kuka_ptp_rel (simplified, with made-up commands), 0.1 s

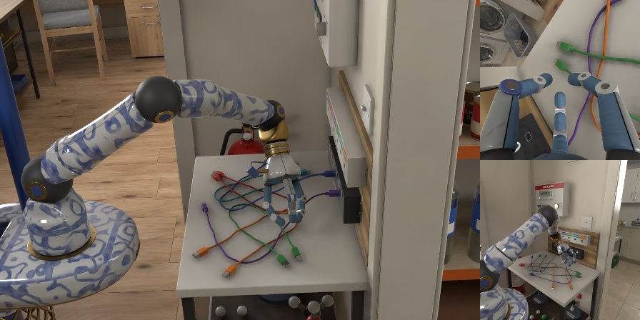R joints 10 51 45 85 108 -84 130, 605 11 934, 14 -61 -78, -19 76 -62, 27, tips 0 -21 146, 18 11 147, -18 11 146. Torso joints 514. Base. Camera 553 -1216 1763, -4 88 -48, 100 1 -6

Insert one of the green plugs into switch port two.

PTP_REL {A1 0.18, A2 0.61, A3 -0.53, A4 0.21, A5 -0.51, A6 0.83, A7 0.32}
GRIP(27.0)
